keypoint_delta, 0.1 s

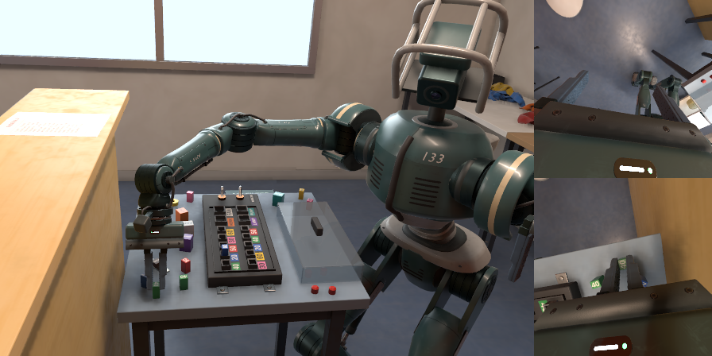R -185 584 752, 6 93 -37, -98 0 -18, 13. L 411 359 483, 0 100 0, -66 0 75, 110. Base. Camera 620, 3 41 91, 100 -6 0

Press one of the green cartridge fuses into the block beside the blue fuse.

R508471504487500498512500503 L500500500 B500500500
